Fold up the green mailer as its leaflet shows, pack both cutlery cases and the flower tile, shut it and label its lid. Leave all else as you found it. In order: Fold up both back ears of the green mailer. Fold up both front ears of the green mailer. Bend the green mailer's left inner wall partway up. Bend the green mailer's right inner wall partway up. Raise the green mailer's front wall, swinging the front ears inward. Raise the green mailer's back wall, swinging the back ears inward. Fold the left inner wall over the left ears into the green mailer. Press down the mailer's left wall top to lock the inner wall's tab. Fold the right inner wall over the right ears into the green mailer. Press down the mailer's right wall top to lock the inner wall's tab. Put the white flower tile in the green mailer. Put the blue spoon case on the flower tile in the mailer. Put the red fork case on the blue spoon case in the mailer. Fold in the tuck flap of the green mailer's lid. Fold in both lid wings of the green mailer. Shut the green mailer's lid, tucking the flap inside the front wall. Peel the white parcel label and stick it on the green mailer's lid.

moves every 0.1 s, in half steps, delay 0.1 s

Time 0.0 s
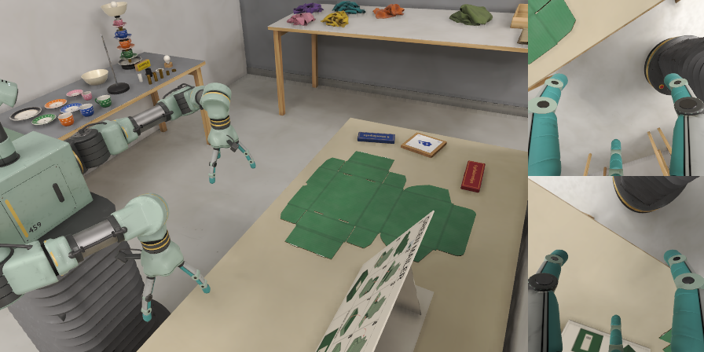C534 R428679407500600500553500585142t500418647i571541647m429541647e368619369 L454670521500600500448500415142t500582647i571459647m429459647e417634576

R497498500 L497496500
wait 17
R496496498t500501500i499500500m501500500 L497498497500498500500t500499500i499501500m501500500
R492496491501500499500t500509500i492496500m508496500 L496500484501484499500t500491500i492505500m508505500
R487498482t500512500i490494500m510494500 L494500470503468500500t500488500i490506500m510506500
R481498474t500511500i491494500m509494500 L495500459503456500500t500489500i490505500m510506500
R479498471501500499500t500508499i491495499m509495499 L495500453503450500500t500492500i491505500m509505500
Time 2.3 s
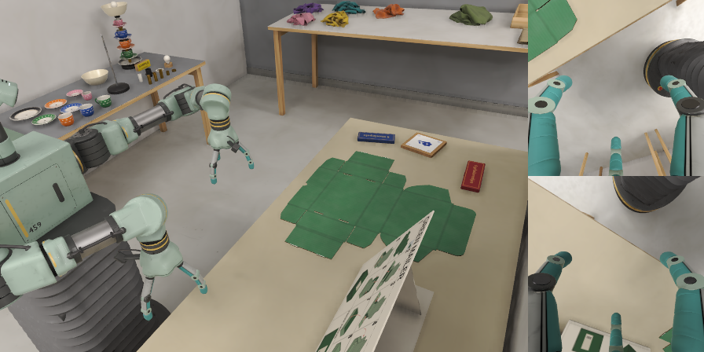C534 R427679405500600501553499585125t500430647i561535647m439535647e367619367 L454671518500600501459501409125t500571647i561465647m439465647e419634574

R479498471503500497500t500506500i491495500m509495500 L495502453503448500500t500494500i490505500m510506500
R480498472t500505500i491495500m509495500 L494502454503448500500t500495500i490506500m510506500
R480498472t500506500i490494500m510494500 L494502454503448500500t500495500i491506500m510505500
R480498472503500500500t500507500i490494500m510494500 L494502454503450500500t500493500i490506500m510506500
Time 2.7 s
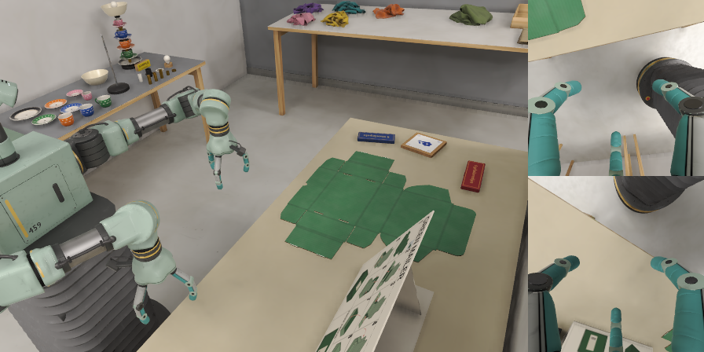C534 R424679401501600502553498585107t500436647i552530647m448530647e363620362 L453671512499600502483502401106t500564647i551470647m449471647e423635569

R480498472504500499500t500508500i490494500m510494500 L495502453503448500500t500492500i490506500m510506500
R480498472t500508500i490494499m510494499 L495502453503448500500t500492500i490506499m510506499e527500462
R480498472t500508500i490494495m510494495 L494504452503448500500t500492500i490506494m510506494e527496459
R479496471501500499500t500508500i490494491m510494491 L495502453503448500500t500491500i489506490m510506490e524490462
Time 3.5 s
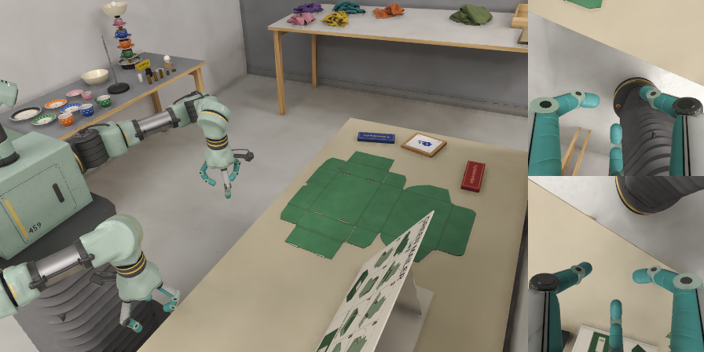C534 R419679392503600504552495585054t500457644i527516633m473516633e355621354 L452673497496600504539506408054t500542644i527485633m473485633e431634557

R480498472t500512493i497498499m503498499 L495502453503450500500t500489492i498501499m502501499
R482498471t500511499i488493495m512493495 L494502454503448500500t500492499i492505496m508505496
R480498472501500499500t500499500i499500500m501500500 L494504454503448500500t500504505i499500500m501500500e520502457
R480498472503500497500t500498497 L495502453503448500500t500502501i501499501m499499501
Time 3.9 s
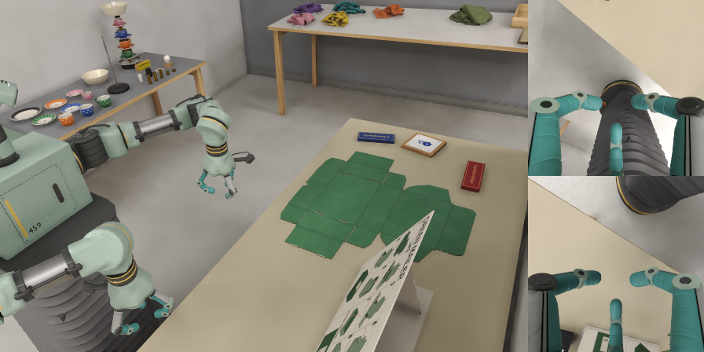C534 R416679387504600506552493585034t500472637i520512630m480512630e351621350 L452674489495600505566507425038t500531637i522487631m478487631e435635550

R480498472t500498496 L495502453501448501500t500499495
R479498471504500499500t500502499i498498499m502498499 L495502453501448501500t500495495i496503498m504503498
R480498472t500507498i489493494m511493494 L494502454501448501500t500490494i487508493m513508493e516506458
R480498472t500499500i500499500m500499500 L494502454501448501500t500501499i499501500m501501500e515504460
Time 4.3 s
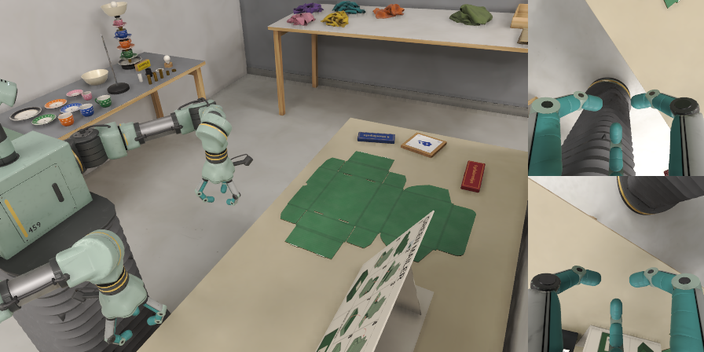C534 R413679383505600508552491585035t500471634i521512630m479512630e347622347 L451675482492600504584509447034t500528633i520489630m480489630e437636544

R480498472501500499500t500499499i505503502m495503502 L494502454501448501500t500502500i505497503m495497503
R479498471503500497500 L494502454500448503500
R479496471 L496502455500448503500t500501500i505497502m495497502
R480496472503500497500 L496502455500450503500e510512461
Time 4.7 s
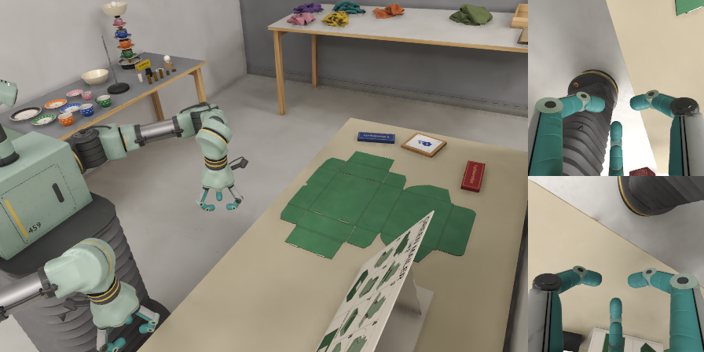C534 R411679379505599509552490585042t500470633i525514632m475514632e343622344 L451675475490600502595510469041t500530633i524486633m476486633e439637538

R480498472 L494502454500450503500e510510464
R480498472501500499500 L494502454500450503500
R482498471501500499500 L494502454497448503500
R480498472503500497500 L494504454497448503500
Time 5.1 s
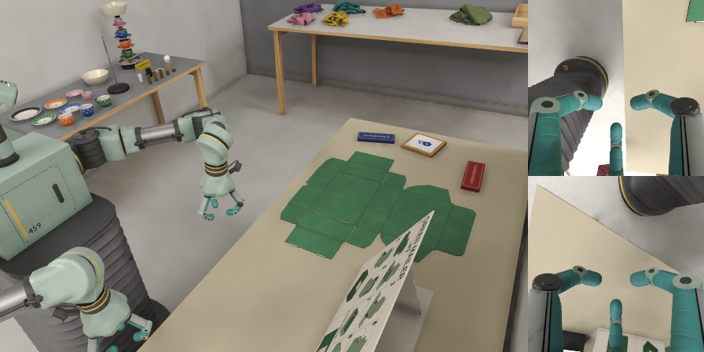C534 R408679375506599510552489585044t500470633i526515632m474515632e339623341 L450676468488599499599512496043t500530632i525486633m475486633e441639533

R480498472 L495504456498448504500
R480498472 L495502456500448503500e507514461
R480498472503500500500 L495502456500448503500e506510465
R480498472503500500500 L495502456500448503500e504514466
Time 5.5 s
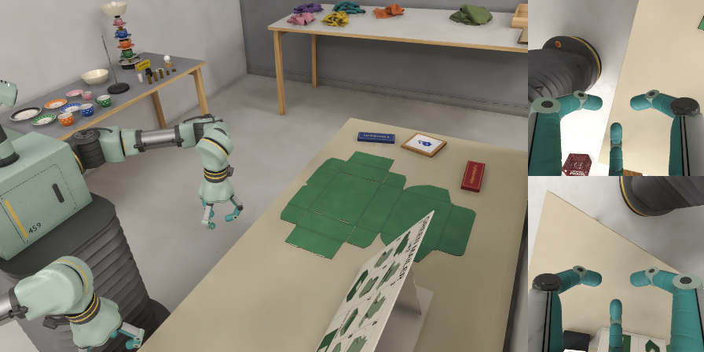C534 R405679370507599511552487584044t500470633i526515632m474515632e334624339 L450677461487599495596514525043t500530632i525486633m475486633e442642527

R480498472504500499500 L495502456500448503500
R481498474 L495504456500448503500
R481500474 L494504454499448501500e503518465
R481498474501500499500 L494504454499448501500e503514465
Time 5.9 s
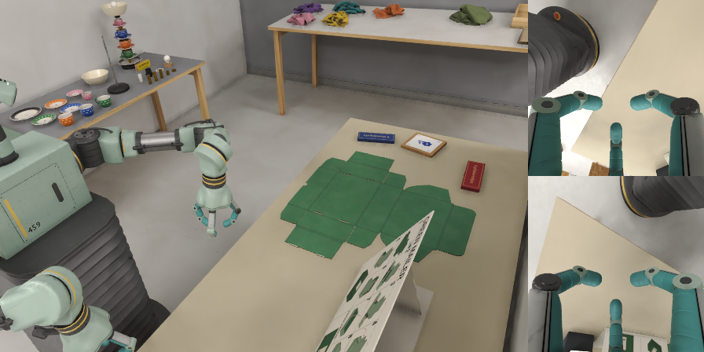C534 R402679365508599513552485584044t500470633i526515632m474515632e330624337 L449678452488599491583515554043t500530632i525486633m475486633e442645522

R480498472501500499500 L495502456499448501500
R480496472503500497500 L495502456498448504500
R480496472 L495502456498448504500
R483498475 L494502457498452504500e500512465
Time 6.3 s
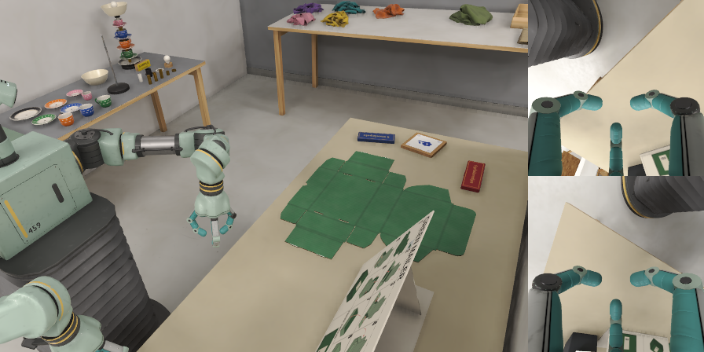C534 R399679361509599514552483584044t500470633i526515632m474515632e326625335 L449679445489599487564517575043t500530632i525486633m475486633e443647517

R487498482501500499500 L496500469499464501500e501500475
hold
L499498496
hold
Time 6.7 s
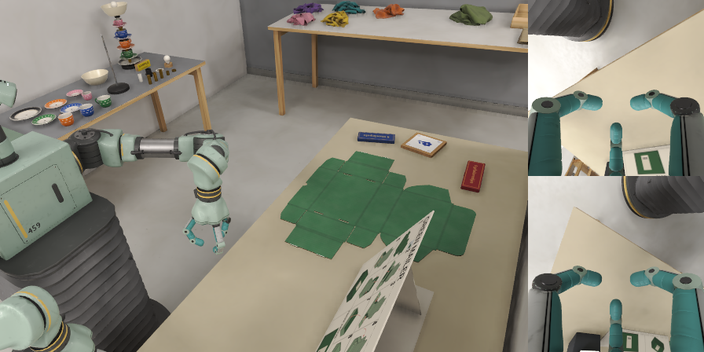C534 R398679358509598515551482584044t500470633i526515632m474515632e324625334 L448679441491598485552517584043t500530632i525486633m475486633e443647514

hold
hold
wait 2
R496496501 L497496503
L496494504
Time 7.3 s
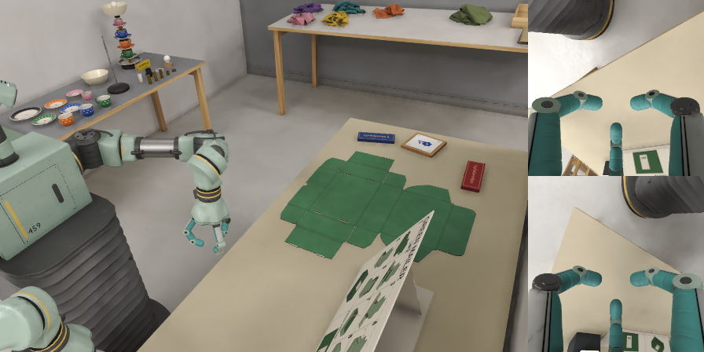C534 R398679358509598515551482584044t500470633i526515632m474515632e324625334 L448679441491598485551518584043t500530632i525486633m475486633e443647514

hold
R499496501
hold
L499498501
hold
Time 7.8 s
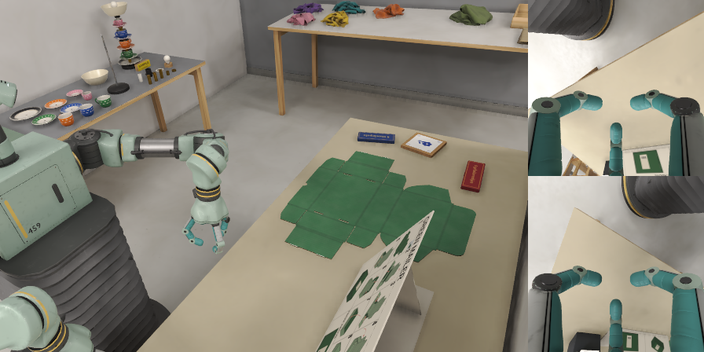C534 R398679358509598515551482584044t500470633i526515632m474515632e323625334 L448679441491598485551518584043t500530632i525486633m475486633e443647515

B500501500
B501505500
L499498501 B503512500
B506519500
B508526499
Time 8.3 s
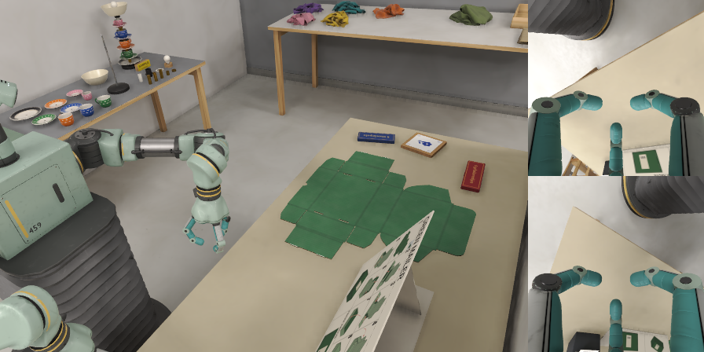C534 R399679360510598515551482584044t500470633i526515632m474515632e326625337 L450679443491599485552517584043t500530632i525486633m475486633e446647517

B509532499
B510538499
B512543499
B514549499
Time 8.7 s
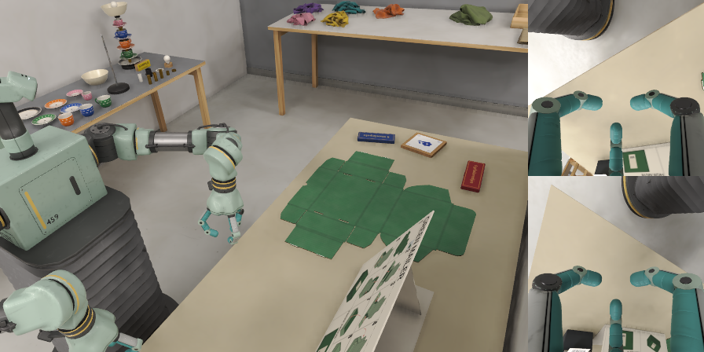C534 R411679371509598515552482584044t500470633i526515632m474515632e337625347 L462679454491598485552517584043t500530632i525486633m475486633e457647527

B515554499
B516559499
B517563499
R498496504 B518567499
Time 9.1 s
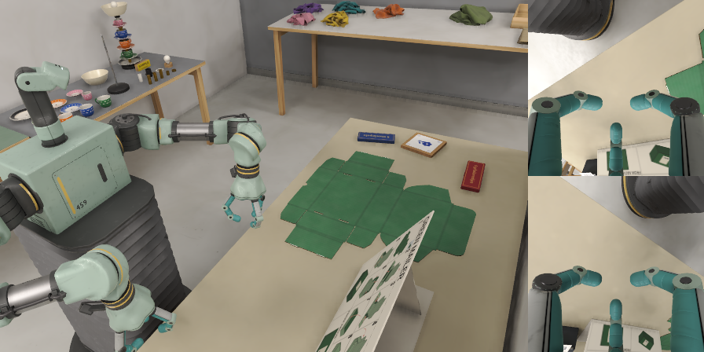C534 R428679386509598515552482584044t500470633i526515632m474515632e354625363 L479679469491598485552517584043t500530632i525486633m475486633e474647543

B519570499
B520572499
B521574498
B521576498
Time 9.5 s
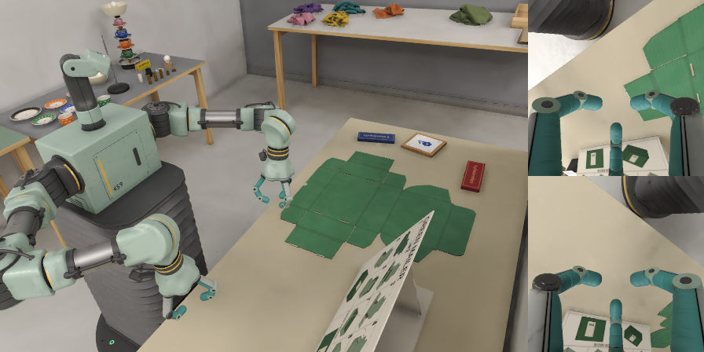C534 R447679404509598515552482583044t500470633i526515632m474515632e375625383 L498679486491598485552518583043t500530632i525486633m475486633e496647562

B522577498
B522578499
B522577499
B521577499
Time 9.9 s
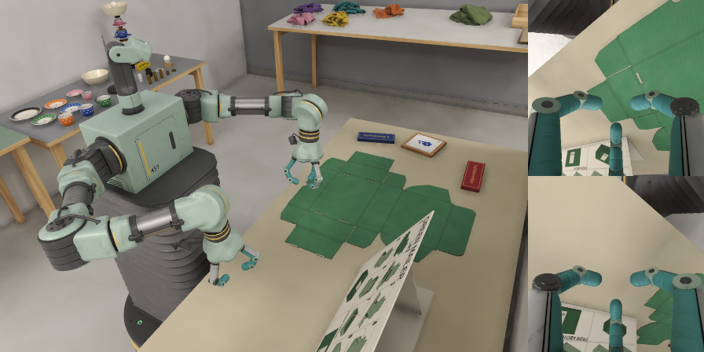C534 R470679425509598515553482583044t500470633i526515632m474515632e398625404 L522679507491598485553518583043t500530632i525486633m475486633e520647583

B520575498
B520573498
B520570499
B519568499
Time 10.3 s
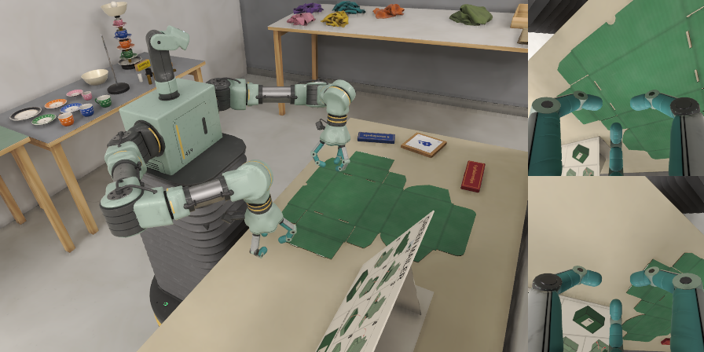C534 R495679448509598515553483583044t500470633i526515632m474515632e420625425 L547679530491598485553518583043t500530632i525486633m475486633e543647603

B518564499
B516560498
B515555499
B514551499
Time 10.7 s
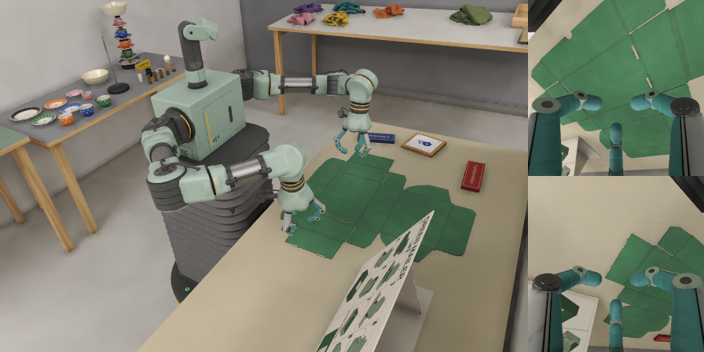C534 R514679464509598515553483583044t500470633i526515632m474515632e438625442 L566679546490598485553518583043t500530632i525486633m475486633e562647619

B513545499
B511540499
B509533499
B507527500
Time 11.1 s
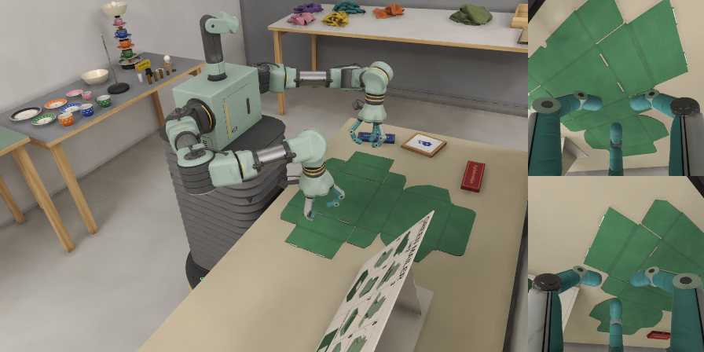C534 R525679474509598515553483583044t500470633i526515632m474515632e451625453 L577679556490598485553518583043t500530632i525486633m475486633e575647630

B506521500
B504515500
hold
hold
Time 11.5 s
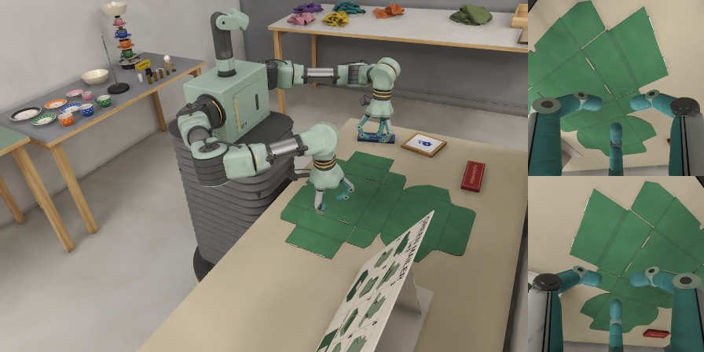C534 R531679480509598515554483583044t500470633i526515632m474515632e456625457 L583679561490598485554518583043t500530632i525486633m475486633e579647635

hold
hold
hold
hold
